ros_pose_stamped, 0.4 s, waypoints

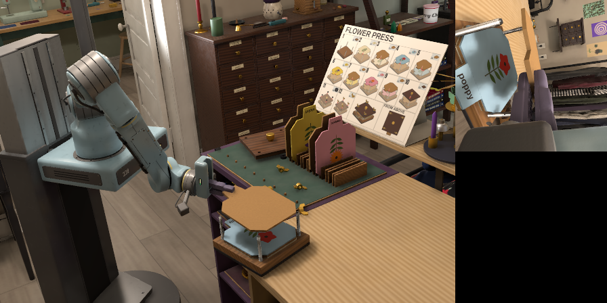R 591 -163 123, 99 -2 -11, 11 -5 99, 4. Base. Camera 1143 -1207 788, -42 80 -42, 90 42 -10
pose: {position: {x: 0.5909, y: -0.1626, z: 0.1234}, orientation: {x: 0.545, y: 0.509, z: 0.477, w: 0.465}}
gripper: {position: 0.0037}
base: {forward: 0.0000, left: 0.0000, turn_left: 0.000}

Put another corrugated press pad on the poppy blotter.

pose: {position: {x: 0.5917, y: -0.1633, z: 0.0727}, orientation: {x: 0.540, y: 0.508, z: 0.478, w: 0.471}}
gripper: {position: 0.0000}
